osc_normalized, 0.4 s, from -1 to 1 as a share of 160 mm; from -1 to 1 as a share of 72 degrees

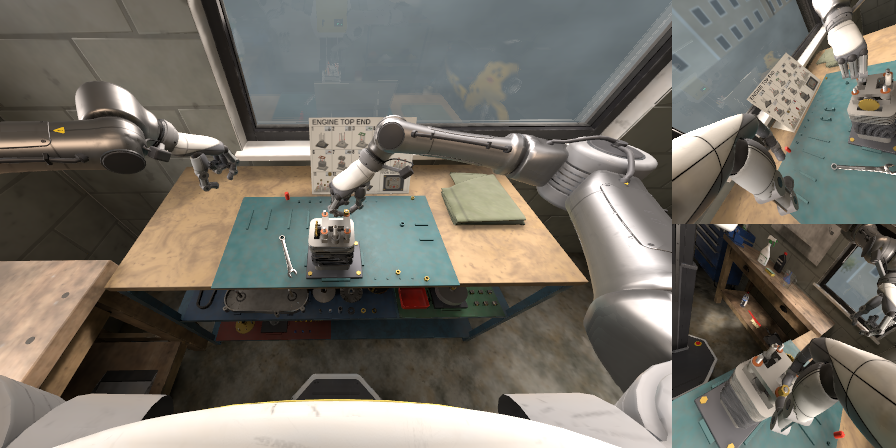R 557 -29 207, 0 2 -100, -38 92 2, 7, tips 17 34 121, 19 68 123, 7 47 74, -11 44 65. L 580 287 297, 0 0 -100, -81 58 0, 13, tips 16 -30 123, 18 -72 124, 7 -47 80, -11 -44 71. Base. Head 0 50. Camera 133 1 669, 64 0 -77, 0 -100 0

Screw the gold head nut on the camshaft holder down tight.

[0.000, 0.010, -0.001, 0.003, 0.003, 0.352, 0.98, -0.003, 0.019, 0.006, 0.000, -0.031, -0.001, -0.006, -0.001, 0.023, 0.000, -0.002, 0.022, 0.002, 0.008, -0.003, 0.000, 0.000, 0.000, 0.75, 0.000, 0.000, 0.000, 0.000, 0.000, 0.000, 0.000, 0.000, 0.000, 0.000, 0.000, 0.000, 0.000, -0.001, -0.001, 0.000, 0.000]
